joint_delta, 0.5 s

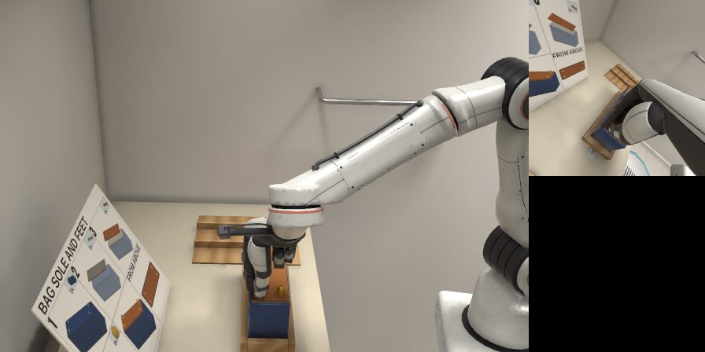R joints -27 11 107 -64 84 90, 566 104 140, 3 1 -100, 34 -94 0, 5, tips 20 55 176, 33 77 177, 10 84 178, -14 58 91, -31 56 82. Torso joints 435. Base. Camera 431 1058 862, 12 -89 -45, -99 -16 4

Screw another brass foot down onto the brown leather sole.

R559701218500945666495t502505499i500500500m500495498r500500499l501500499 B500500500
